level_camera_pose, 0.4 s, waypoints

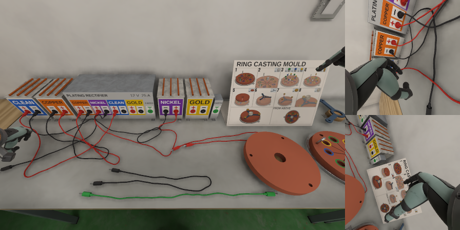R 409 164 287, 27 96 11, -36 0 93, 61, tips 13 -11 103, 13 89 104, 5 37 63. L -567 433 266, -45 89 -4, -1 -5 -100, 15, tips 14 -20 90, 14 -59 91, 6 -36 62. Base. Head 0 34. Camera 507, 0 72 70, 100 0 0
R602541322527596511464500593061t500500500i500500500m500500500 L358608317455589496499495400015t500500500i500500500m500500500 B500500500 E500500

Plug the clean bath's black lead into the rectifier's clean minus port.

R602541322527596511464500593060m500500501 L343614302458588479543500410015m500499499
